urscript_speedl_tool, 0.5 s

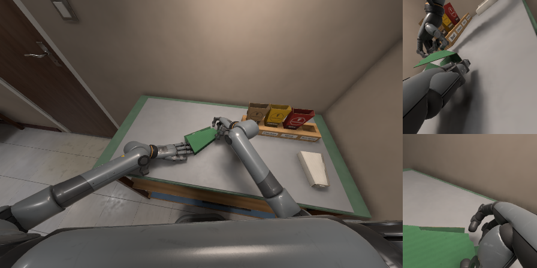R 73 581 442, -47 88 5, -4 -7 100, 28, tips 17 16 108, 27 77 109, 6 44 75, -13 40 66. L -136 653 309, 17 98 9, -90 20 -39, 28, tips 58 -103 74, 33 -143 96, 6 -153 101, -22 -144 97. Base. Camera 632, 0 81 59, 100 0 0

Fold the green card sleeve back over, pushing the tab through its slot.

speedl(in_tool([0.035, 0.044, -0.001, 0.02, -0.05, -0.05]), a=5) # right
rq_move(182) # right
set_thumb([0.000, 0.000, 0.000]) # right
set_index([0.000, 0.000, 0.000]) # right
set_middle([0.000, 0.000, 0.000]) # right
set_ring([0.000, 0.000, 0.000]) # right
speedl(in_tool([0.000, 0.000, 0.000, 0.00, 0.00, 0.00]), a=5) # left
rq_move(219) # left
set_thumb([0.000, 0.000, 0.000]) # left
set_index([0.000, 0.000, 0.000]) # left
set_middle([0.000, 0.000, 0.000]) # left
set_ring([0.000, 0.000, 0.000]) # left
set_base([0.000, 0.000, 0.000])
